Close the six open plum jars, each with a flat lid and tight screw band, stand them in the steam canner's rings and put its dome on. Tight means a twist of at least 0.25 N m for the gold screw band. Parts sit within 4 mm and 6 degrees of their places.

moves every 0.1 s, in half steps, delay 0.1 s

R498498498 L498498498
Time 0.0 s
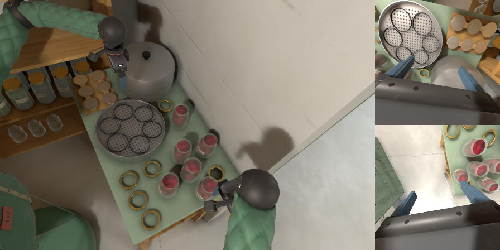C557 R559673290500600500456500590110e515638173 L463690422500600500456500590110e357673478

B500497502
B499490507
B497481515
B496470523
B496461529
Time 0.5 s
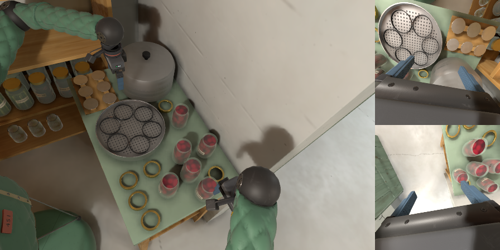C557 R560673291500600500453500588110e518638172 L460690420500600500453500588110e354673473

B495453534
B495447539
B494442544
B494437547
B494435548
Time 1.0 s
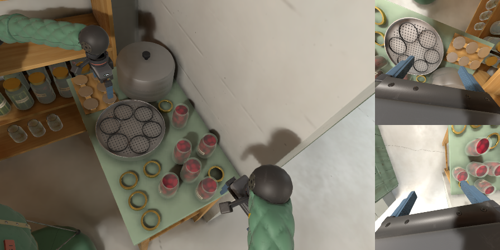C557 R567673293500600500441500581110e542638170 L450690407500600500441500581110e338673446

B494434549
B494435548
B494439545
B494444542
B495450537
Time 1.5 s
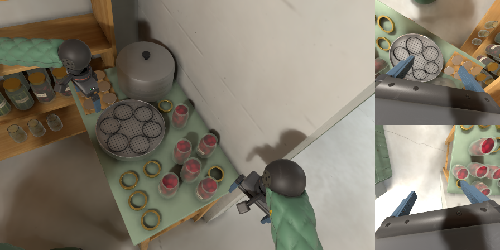C557 R576673297500600500428500569110e572638172 L441689388500600500428500569110e323674408

B496456533
B496466526
R496496501 B497475519
B498485511
L496498501
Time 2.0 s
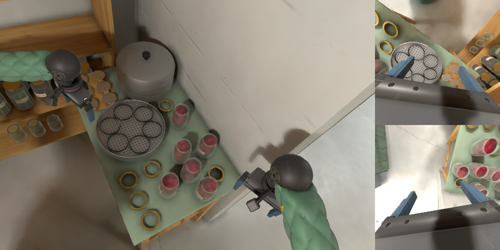C557 R580673300500600500421500562110e591638176 L437689378500600500421500562110e317674383

hold
hold
hold
hold
hold
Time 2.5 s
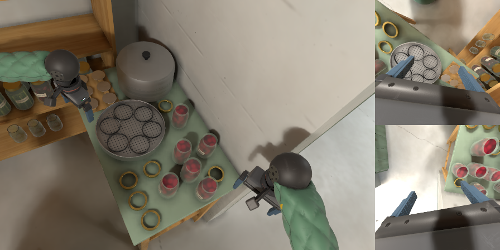C557 R580673301500600500421500561110e592638176 L436690378500600500421500561110e316674381

R500492498 L500492498
R498484498e502488514 L498484498e509490505
R498476498e502478512 L498476498e509480505
R499470496e502472512 L500470498e507472503
R499464496e500468512 L499464496e509468505
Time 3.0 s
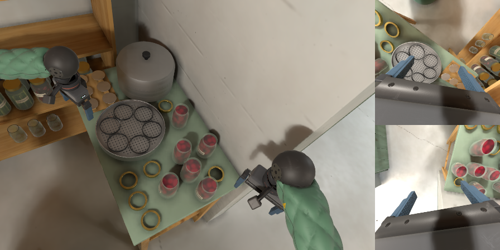C557 R580669301500600500421500561110e592635176 L436686378500600500421500561110e316671381

R500456498e500462514 L499454496e511462504
R500450498e500460514 L500448498e511460504
R500448498e500460514 L500448498e511460504
R500452498e500462514 L500454498e511462504
R499462496e502466514 L500462498e509466505
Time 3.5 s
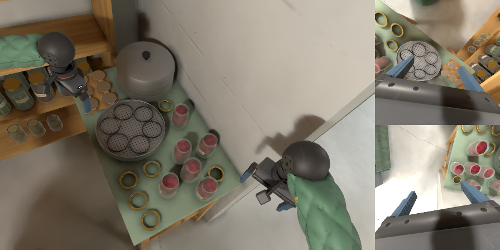C557 R580657301500600500421500561110e592625176 L436674378500600500421500561110e317660381

R499460496e502464514 L500458498e509464505
R500456498e502460514 L500454498e509462505
R498454498e500456514 L500454498e509458505
R497454496e500458514 L499454496e509458505
R499458496e502462514 L497458496e509462505
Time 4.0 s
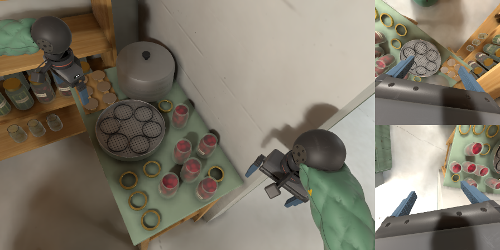C557 R580646301500600500421500561110e592614176 L436663378500600500421500561110e317649381

R500456498e502460514 L500454498e509460505
R500456498e502458514 L500456498e509460505
R499456496e500458514 L500456498e509460505
R499454496e500458514 L500454498e509460505
R498452498e500458514 L499452496e511460504
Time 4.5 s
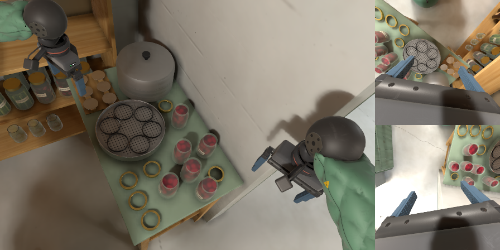C557 R580635301500600500421500562110e592603176 L436652378500600500421500561110e317638381

R498458498e502462514 L499458496e509462505
R500458498e502460514 L500456498e509460505
R499454496e502458514 L500454498e511460504
R499450496e500456514 L499450496e511458504
R499454496e500460514 L497454496e509460505
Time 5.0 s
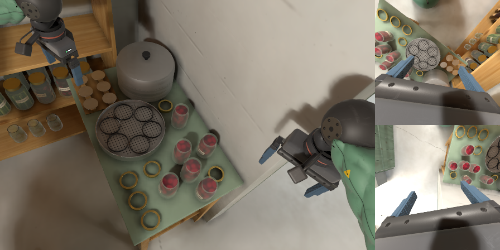C557 R580622301500600500421500561110e592589176 L436639378500600500421500561110e317624381

R500460498e503464516 L498458498e509464505
R498460498e503462516 L500458498e511462504
R498456498e500458514 L500456498e511460504
R499454496e500460514 L499456496e511462504
R499458496e502462514 L499458496e511464504
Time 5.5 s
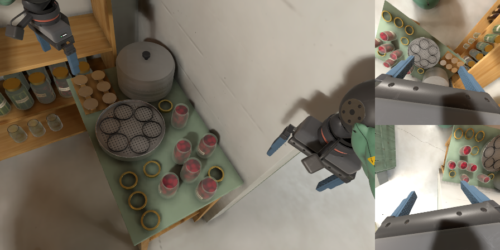C557 R580611301500600500421500561110e592578176 L436628378500600500421500561110e316613381

R499456496e503460516 L499454496e511460506
R499454496e503458516 L500454498e511458504
R499452496e501456516 L500452498e511458504
R500456498e501458516 L499454496e511460504
R498454498e501458516 L499454496e511460504
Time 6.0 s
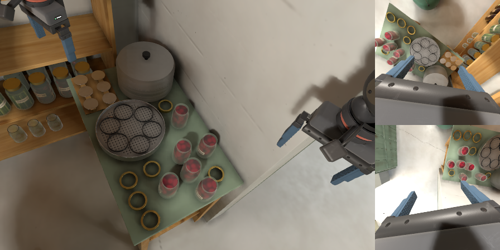C557 R580601301500600500421500561110e592569176 L436618378500600500421500561110e317604381

R497458496e503462516 L498458498e511462504
R499464496e502462514 L498464498e509464505
R500472498e502468514 L499472496e509468505
R500480498e503480516 L499482496e511480504
R499488496e501490516 L499488496
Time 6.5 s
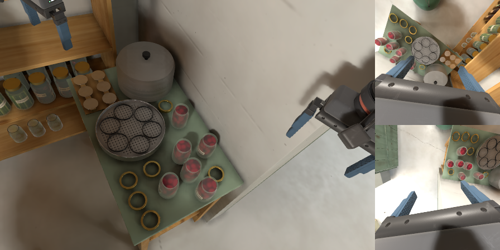C557 R580592301500600500421500561110e592557176 L436609378500600500421500561110e316592381

hold
hold
hold
hold
R485516496495510505500 L502516510500496500500
R471538495488520512500 L504540526500490500495
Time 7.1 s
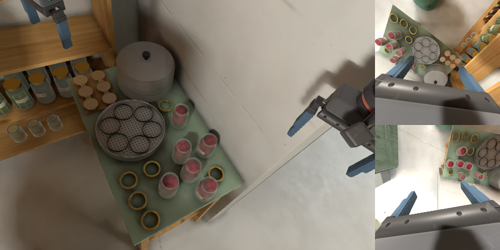C557 R580591301500600500421500561110e592557176 L436608378500600500421500561110e316592381

R459564495481530519500 L507566543500486500500
R448580494476536524500e509520541 L509584555500482500496
R438592494475542530500e510528539 L508598563500478500500
R432590495477546534500e513538532 L510598563502478500496
R432592493479546536500e516548524 L510598561502478500500
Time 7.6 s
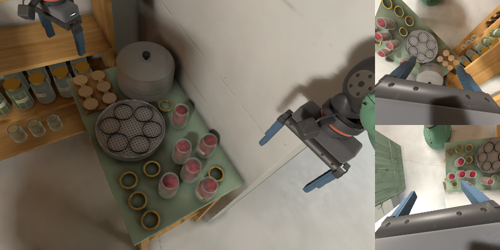C557 R568610300479597485442500582110e594561182 L439628390499600499413500550101e315599381

R432594495484546537500e519558515 L510598561502478498496
R433594497488546540500e519566505 L510600561502478498500
R433592499491548542500e518568497 L512600563502478500496
R438590502495548541500e518576485 L513600565502476500500
R438590506498550541500e516578475 L513602567502476500496
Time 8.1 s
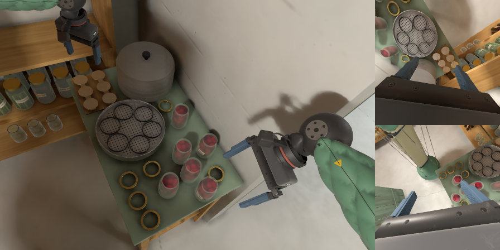C557 R548638301438578491486500599110e599579179 L442658410500600499404500529089e319610383

R449578508503554532500e511568466 L511602565502478500500
R459564509504558524496e507558454 L510598563502478500496
R461560508505562521500e503552453 L510606559502476500500
R463560508509562519495e500546451 L509604553502478498497
R467558509511560516500 L507598543502482500500
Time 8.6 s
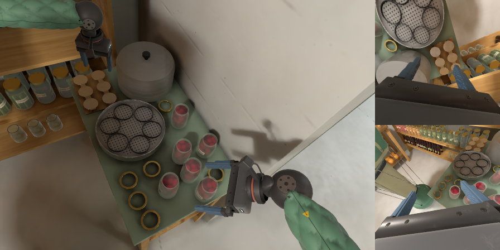C557 R537656304424560525532501595110e600591168 L445684426499600499400500510081e325617385

R469558511513562516500 L505590534502484500500e544534511
R469560511514562514500 L506580525e538530508
R471558511516560512496 L505568517e535532506
R473556508518560511500 L502568512e533534505
R473558506518560509500 L500570510e533532505
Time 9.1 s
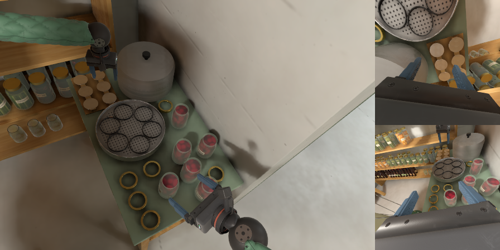C557 R528675307447544573581500559101e600602160 L447710435500600500400500499078e333627386

R477550506517556507500e508548549 L501562506
R479546505517552505500e507574545 L499556504
R482550501517550503497 L500550500
R482552501518554501500 L500542498
R484556501518556501500 L501530496
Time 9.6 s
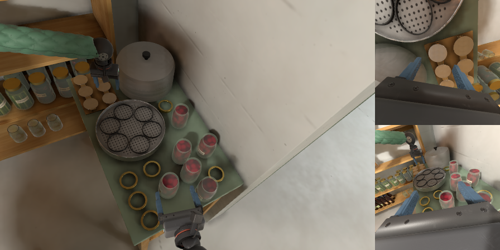C557 R523688309482530594598500518098e601614169 L447725437500600500400500499078e336632387

R488556502518556499500e484616604
R490560504516548497500e479608599 L498500498
R489564508510526496500e479582572
R489574510506510497497e482564550
R496576513502502500497e483550535
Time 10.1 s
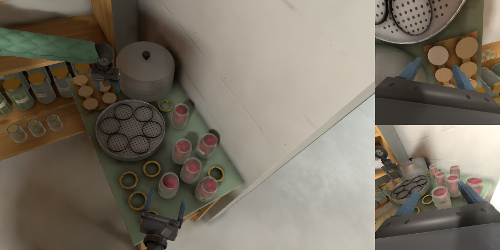C557 R519707311523517596597500476098e597644192 L447730437500600500400500499078e337634386

R503576516500500500497e485542531
R505572517e485538531
R504564514e487530531
R502548510
R501530506
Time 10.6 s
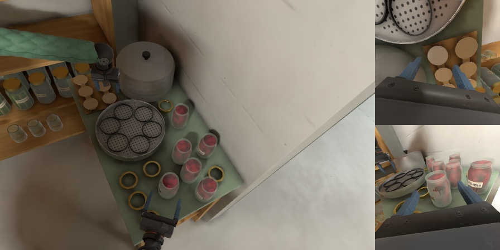C557 R519725316524517596597500476095e593652198 L447730437500600500400500499078e337634386

R502512502
hold
hold
hold
hold
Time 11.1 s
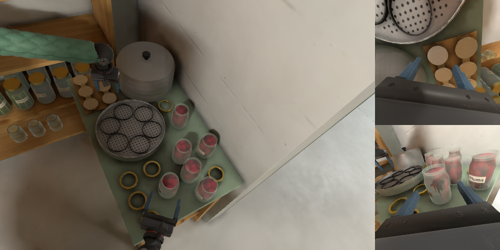C557 R520729317524517596597500476095e593654199 L447730437500600500400500499078e337634386

hold
hold
R499496494 L501494496
L501492494
R499496496
L499496496
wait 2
R503500506 L500504498
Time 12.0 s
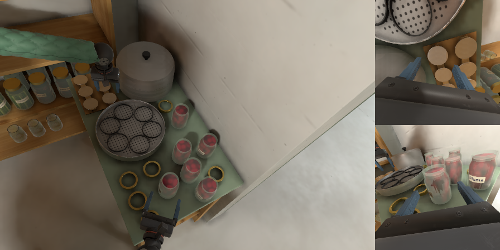C557 R520729316524517596597500476095e593654199 L447729436500600500400500499078e337634386

R505504521 L500514498
R510510537 L498522498
R512514547e492504540 L498524498
R512512547e491502544 L498526498
R512510547e491504542 L499526496
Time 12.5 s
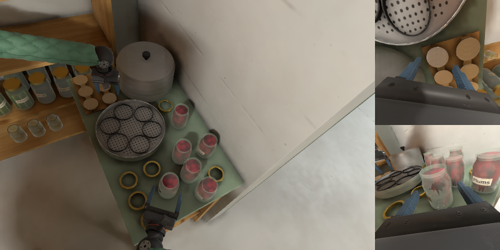C557 R521731324524517596597500476095e592655204 L447734436500600500400500499078e337636386

R510508535e491504532 L499526496
R506504523e492504526 L501526496
R504502510 L502522498
R502500502 L499520496
L499512496
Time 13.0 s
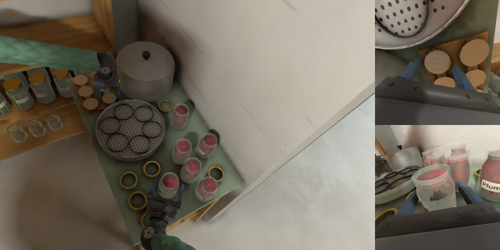C557 R524734333524517596597500476095e590656210 L447742436500600500400500499078e339639386

L500504498
hold
R500496498500500502460 L500496498500500500460
R500496498500500502460 L500496498500500500460
R501498496500500500460 L500496498500500500460
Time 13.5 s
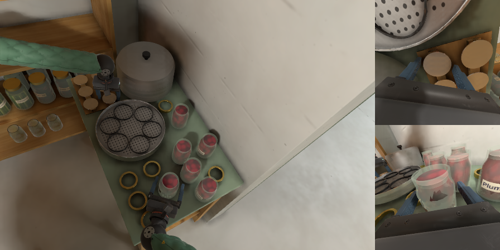C557 R524734333524517596597500476095e590656210 L446745436500600500400500499078e340641386

R501498496500500500460 L500496498500500500460
R501498496500502500490 L501496496502500500490
R501498496500502500490 L501496496502500500490
R500498498500500500490 L500496498500500500490
hold
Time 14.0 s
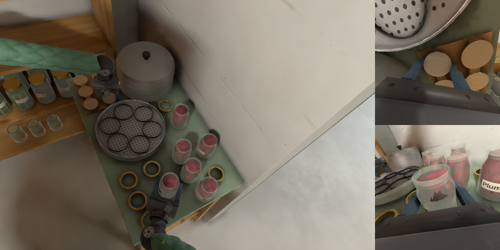C557 R524734333524517596597500475077e590656210 L446745436500600500400500499064e340641386

hold
hold
hold
L501472494e513490506
L506444489
L520420472
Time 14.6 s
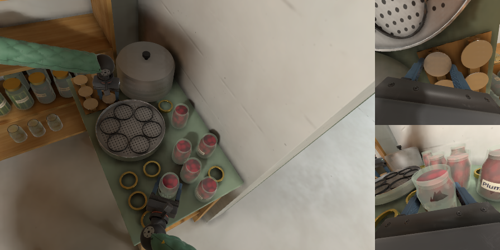C557 R524734333524517596597500476077e590656210 L447741436500600500400500499064e339637386

L534414450500502500500
L549424429
R501498496 L561438413e534488511
L569456402498502502500e549496512
L573468399498504500500e557500513
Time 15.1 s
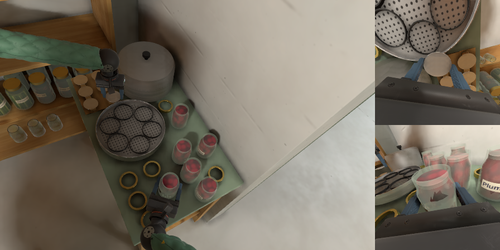C557 R524734333524517596597500476077e590656210 L457724422501600501400501500064e339633387

L574474395
L571474397500502500500
L570476395
L571476399500502500500e576512508
L572476397e582510507
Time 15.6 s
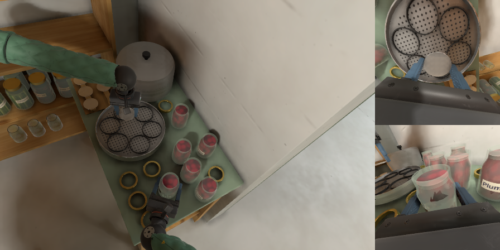C557 R524734333524517596597500476077e590656210 L476717395500600500400500502064e352634390

L572476397500502500500e588506506
L572476397500504500500
L572476397
L572476397e595512497
L569476400500502500500e598510492
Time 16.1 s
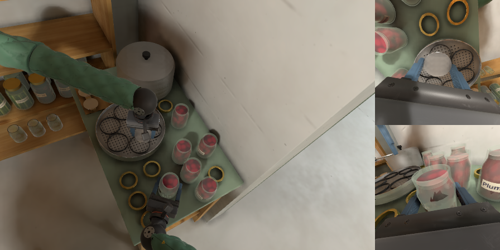C557 R524734333524517596597500476077e590656211 L495711367500600500400500504064e373635390

L571476397e601512488
L569478400500502498500e601512484
R500498498 L566482404e598508482
L561486413498502500500
L551494425498502500500
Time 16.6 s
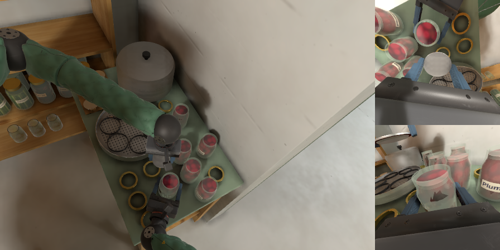C557 R524734333524517596597500476077e590656211 L514706341500600500400500506064e398636388

L537506443
L519520469
L504528489
L496520499
hold
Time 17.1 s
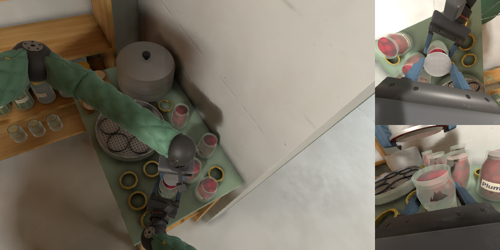C557 R524734333524517596597500476077e590656211 L523710328500600500400500507064e410641383

hold
hold
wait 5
L496498501
L494498503
hold
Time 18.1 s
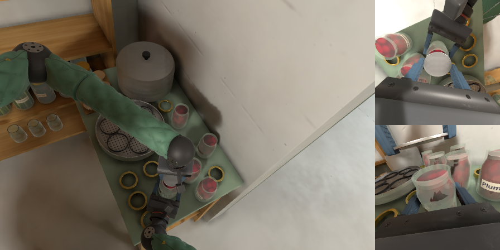C557 R524734333524517596597500476077e590656211 L523711328500600500400500507064e410642383

hold
hold
L498506498
L498516500
L498520502
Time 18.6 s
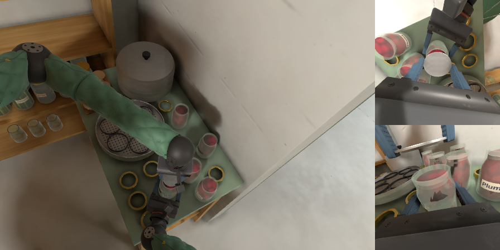C557 R524734333524517596597500476077e590656211 L522713328500600500400500507064e410643383

L498520502e507510495
L498516500e508504497
L496514499e505510495
L496512499
L496510501
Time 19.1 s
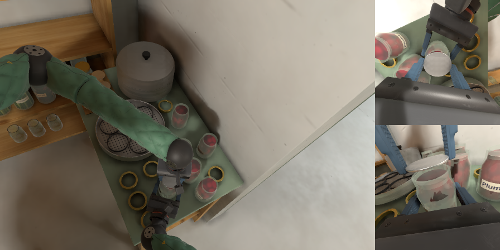C557 R524734333524517596597500476077e590656211 L522718329500600500400500507064e410644382

L498508500
L498508498502500500513
L498504498
hold
hold
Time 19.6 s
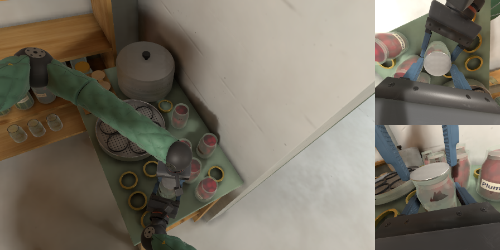C557 R524734333524517596597500476077e590656211 L522720329500600500400500507077e410646382

L496494501
L488480502
L474468502500500500503
L444468507
L417480513500500500503e429488522
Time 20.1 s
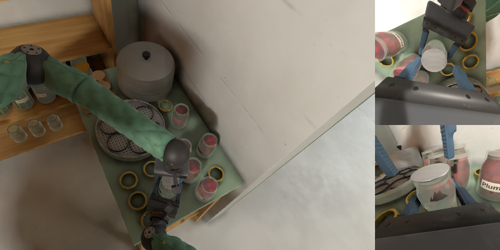C557 R524734333524517596597500476077e590656211 L519716329500600500400500507080e408644383

L399492516e414492520
L391500518498500500503e402494518
L393508515e403500512
L401516514e410502506
L425530510
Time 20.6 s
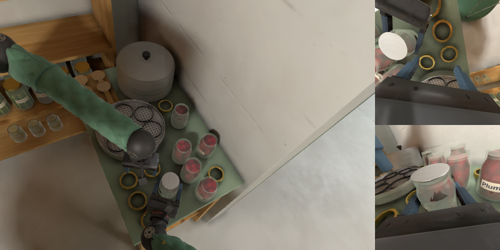C557 R524734333524517596597500476077e590656210 L492716334500600500400500507086e383641389

L451544508
L472556502
L486558500
L496548499
L498534498e510514496
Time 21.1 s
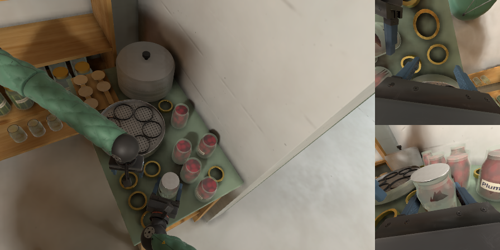C557 R524734333524517596597500476077e590656210 L482730336500600499400500507086e371647388

L500518498
L500502498
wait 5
L500498498
hold
hold
hold
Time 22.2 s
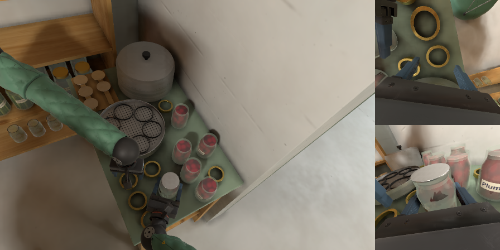C557 R524734333524517596597500476077e590656210 L482733336500600500400500507086e371648387

L498508498
L498520498
L498526498
L498526498502500500500
L498524500
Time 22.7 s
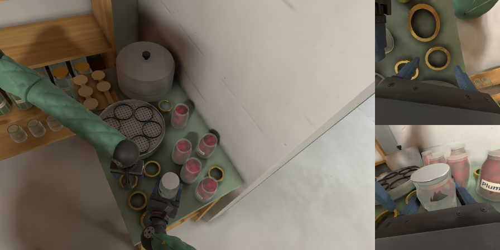C557 R524734333524517596597500476077e590656210 L482738336500600500400500507086e371650386

L498526500
L498528500
L498528498
L500524498e510510496
L500518498500500500460
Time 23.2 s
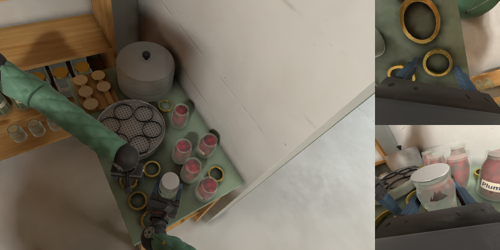C557 R524734333524517596597500476077e590656210 L482746336500600500400500507086e372655385

L500508498500500500460
L498502498500500500460
L498498498500500500460
L498498498500500500490
L500498498500500500490
L500494498500498500490
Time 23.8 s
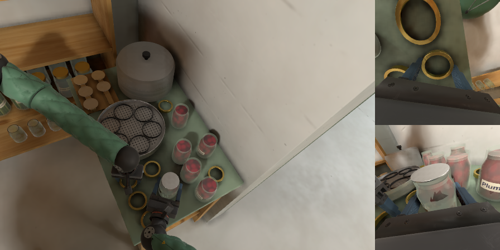C557 R524734333524517596597500476077e590656210 L482748336500600500400500507071e372655385

L500474498500490498500
L502448498500482498500
L512420498500470500500e509476509
L524400496500460502500e524470510
L545394491500456500500e544474507
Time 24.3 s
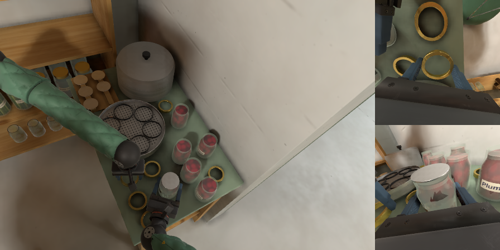C557 R524734333524517596597500476077e590656210 L484735336500600500401500489071e372652386

L563398488500452500500
L583412485500452500500
L596426482500452500500
L600442482500454500500e605494487
L600450482502456500500
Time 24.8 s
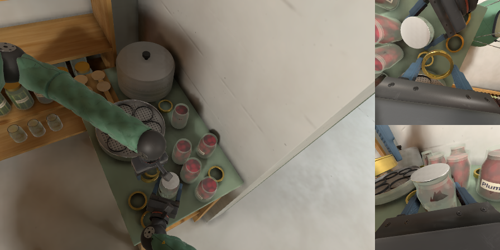C557 R524734333524517596597500476077e590656211 L505712332500600500415500447071e388648386

L583468485502472500500
L567486487500486498500
L534510495500494498500
L510524496
L496520499
